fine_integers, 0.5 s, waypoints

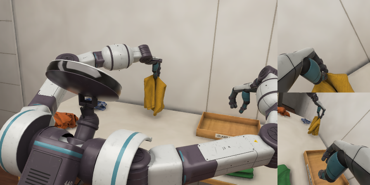R 892 -466 1024, 9 11 -99, 66 73 14, 36, tips 22 30 153, 30 86 155, 6 86 154. L 1065 60 1108, 38 1 -93, -93 -2 -38, 0, tips 21 -46 153, 32 -62 155, 6 -63 154. Base. Camera -482 -473 1487, 88 37 -30, 40 -92 3
89232,-46614,102436,11081,28800,2119,3561,2164,2975,15323,2989,8571,15464,587,8583,15442,106453,5999,110834,-20299,19837,-3859,0,2053,-4612,15328,3190,-6224,15490,612,-6345,15431,0,0,0

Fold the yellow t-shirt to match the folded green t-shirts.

89213,-46636,102424,11080,28800,2118,3550,2180,2911,15366,2986,8577,15462,590,8589,15438,106437,5997,110859,-20302,19834,-3858,0,2400,-6848,14538,2857,-4625,14879,655,-5690,15094,0,3,-2
